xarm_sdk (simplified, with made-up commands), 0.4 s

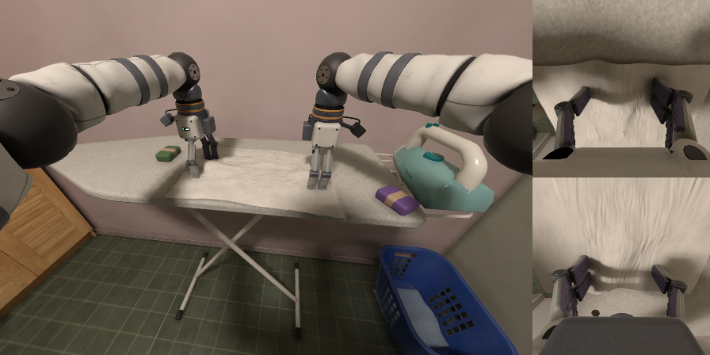R 547 -95 892, 0 1 -100, 100 -7 0, 93. L 574 214 892, 0 0 -100, 100 -7 0, 92. Camera 150 6 1154, 82 6 -57, 7 -100 0
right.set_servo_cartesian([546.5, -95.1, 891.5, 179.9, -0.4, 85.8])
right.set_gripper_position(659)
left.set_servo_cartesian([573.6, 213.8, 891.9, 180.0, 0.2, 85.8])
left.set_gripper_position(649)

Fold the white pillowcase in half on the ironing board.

right.set_servo_cartesian([549.2, -94.8, 888.5, 179.9, -0.2, 85.8])
right.set_gripper_position(536)
left.set_servo_cartesian([576.0, 213.9, 888.8, 180.1, -0.1, 85.8])
left.set_gripper_position(526)
